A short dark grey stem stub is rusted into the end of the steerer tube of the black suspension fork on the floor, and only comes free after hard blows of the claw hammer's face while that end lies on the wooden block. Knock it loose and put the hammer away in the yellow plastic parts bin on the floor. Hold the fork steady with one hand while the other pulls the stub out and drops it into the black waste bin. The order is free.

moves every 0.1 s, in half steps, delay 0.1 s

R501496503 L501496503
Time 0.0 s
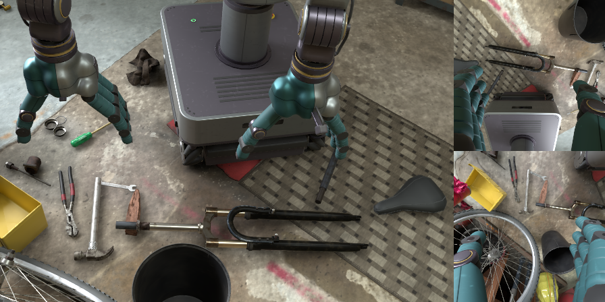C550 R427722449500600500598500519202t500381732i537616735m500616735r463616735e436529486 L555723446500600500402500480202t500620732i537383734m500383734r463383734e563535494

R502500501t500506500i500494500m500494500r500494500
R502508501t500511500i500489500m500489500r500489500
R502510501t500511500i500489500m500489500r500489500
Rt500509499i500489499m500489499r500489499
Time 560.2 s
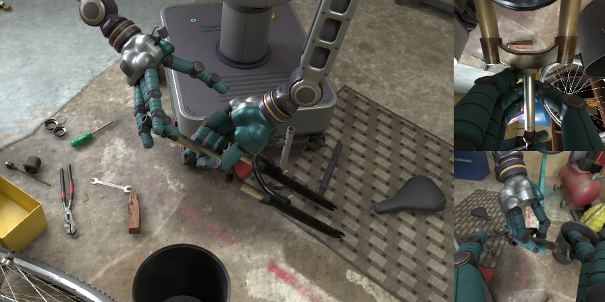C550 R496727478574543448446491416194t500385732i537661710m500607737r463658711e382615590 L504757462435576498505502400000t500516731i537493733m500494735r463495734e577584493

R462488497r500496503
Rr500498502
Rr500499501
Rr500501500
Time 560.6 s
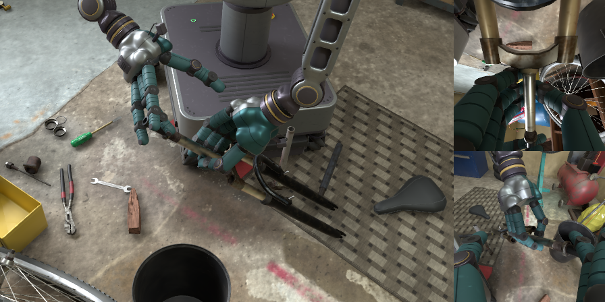C550 R494725478572544447446489417197t500385732i537661710m500610736r463660710e381614592 L505757461435576498505501400000t500516731i537493733m500494734r463496734e577584493

Rm500533479r500499501
Rm500477514r500503498 Lt500483492r500508496
Rm500461522r500502498
Rm500461521r500506495 Li500503499
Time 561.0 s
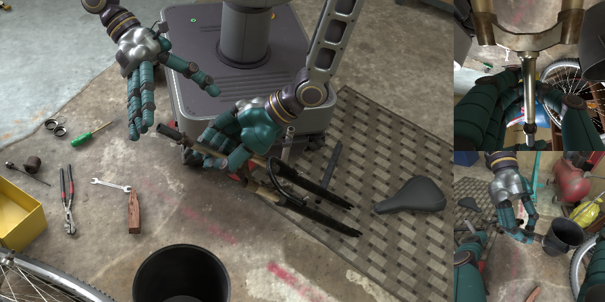C550 R491726477566548442443481420202t500385732i537661710m500653713r463660711e381614597 L508759463436577498505501400000t500515731i537495732m500493735r463496734e579585493

Rm500477510r500505495 Lr500509496
Rm500490504r500503497
R500494500501498503500t500504500i500503497m500491502
R499492497501496507500t500509500m500487501
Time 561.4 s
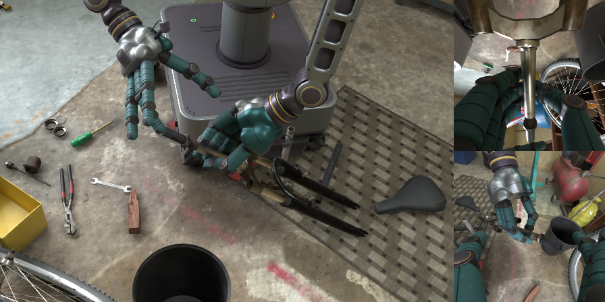C550 R491726477565549441443480420202t500384732i537661710m500614734r463664707e382614598 L508759463436577498504501400000t500515731i537496732m500493735r463496734e579585493

R499490491503490514500t500511500m500487501
R498490488505486519500t500509500m500488500
R498486484506484522500t500507500m500489500
R497486486508484523500t500506500m500489500
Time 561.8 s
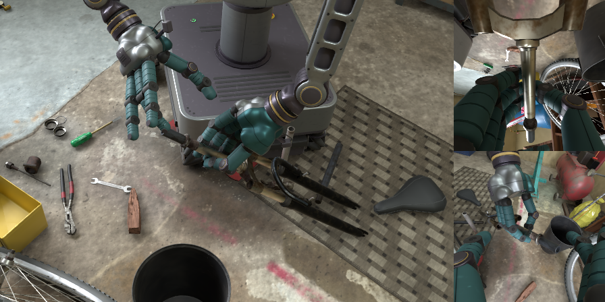C550 R490725476564555446449477417176t500395732i537659711m500600735r463664706e378606587 L508759463436577498504501400000t500515731i537496732m500493735r463496734e579585493

R498484484507482525500t500506500m500489500
R498486484507482525500t500507500m500489500
R500486485507482525500t500508500m500489500
R500488485509482525500t500509499m500489500
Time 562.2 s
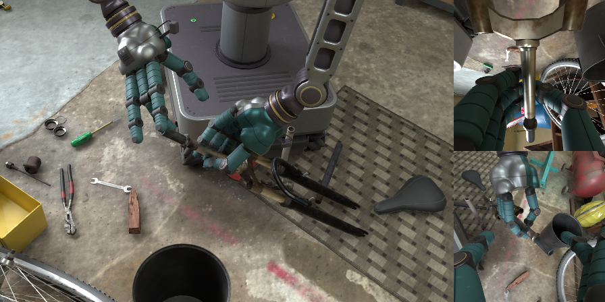C550 R489723472559567455463473411156t500402733i537659711m500586735r463664706e375589564 L508759463436577498504501400000t500515731i537496732m500493735r463496734e579585493

R502488486509480525500t500509499m500489500 Li500502499
R502492484509480525500t500509499m500488500
R504496484509480525500t500509500m500488500
R506500485509482525500t500509500m500488500
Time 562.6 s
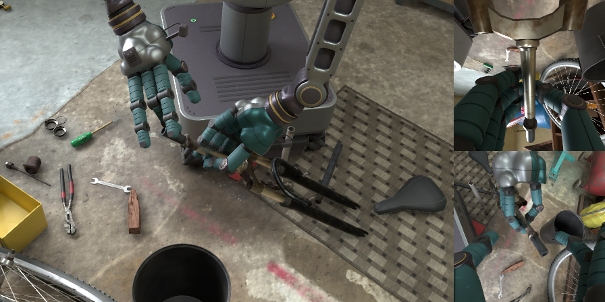C550 R489723470552578465478473406132t500412732i537659711m500573735r463664706e381570537 L508759463436577498504501400000t500515731i537496732m500493735r463496734e579585493

R508502486508482527500t500510500m500488500
R507506488508482527500t500510500m500488500
R510506487510482528500t500511500m500488500
R510508487510482528500t500510500m500488500e632434377
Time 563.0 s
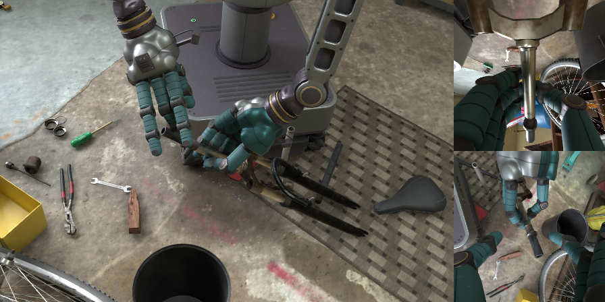C550 R490724467542587474494475404107t500423732i537659711m500558735r463664706e397555513 L508759463436577498504501400000t500515731i537496732m500493735r463496734e579585493

R512508487510482528500t500511500m500488500
R509510493509482525500t500512500m500488500
R510506491508484523500t500512500m500494500
R507504492507488520500t500512500m500495500 Lr500509495
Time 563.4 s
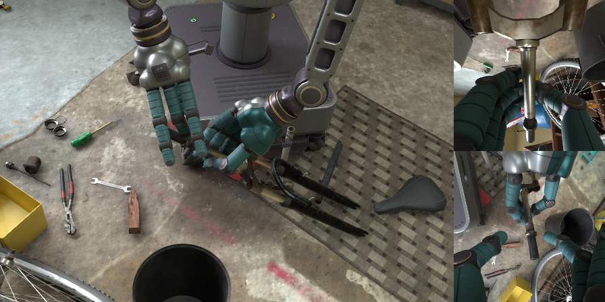C550 R491727464530594483509480402081t500435732i537659711m500544735r463664706e420544494 L508759463436577498504501400000t500515731i537496732m500493735r463496734e579585493

R507502494506490518500t500512500
R505502498505492515500t500512500
R504502500504494512500t500512500
Rt500501499m500496499 Lr500509496
